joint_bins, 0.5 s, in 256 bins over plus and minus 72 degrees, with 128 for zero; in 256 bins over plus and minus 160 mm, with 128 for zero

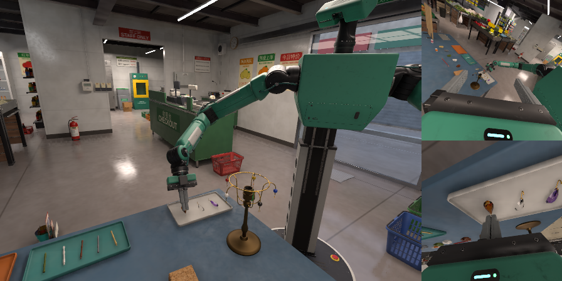R joints -18 59 1 91 -90 46 127, 484 -532 31, 48 37 -79, -61 79 0, 1. L joints 58 25 -17 95 -69 88 -20, 591 110 564, -10 -96 -25, -97 4 25, 110. Torso joints 750. Camera 1097 -253 496, -92 -28 -28, -30 95 3

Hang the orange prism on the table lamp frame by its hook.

127 126 131 127 133 128 122 0 128 128 128 128 128 128 128 255 128
